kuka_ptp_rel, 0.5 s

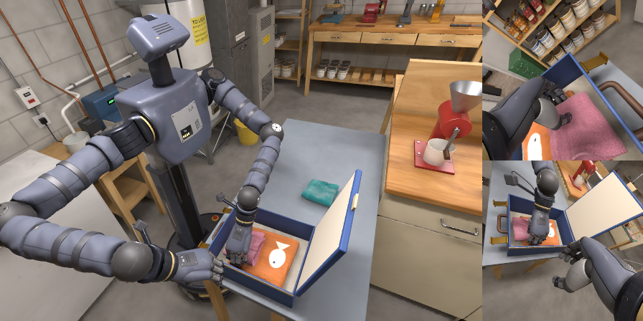R joints 107 87 -111 106 116 -58 -46, 451 -373 232, 0 0 -100, 54 84 0, 41, tips 15 19 124, 21 75 125, 4 75 125, -13 75 122, -27 77 109. L joints 63 -2 -90 77 66 -53 -6, 426 -197 54, -1 8 -100, -9 99 8, 29, tips 15 -25 124, 21 -69 125, 4 -69 125, -13 -70 121, -28 -71 110. Torso joints 742. Base. Camera 737 -539 854, -46 62 -64, 84 53 -9

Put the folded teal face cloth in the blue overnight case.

R: GRIP(41.0)
L: PTP_REL {A1 -2.22, A2 3.93, A3 2.16, A4 4.48, A5 -1.30, A6 6.10, A7 -0.79}
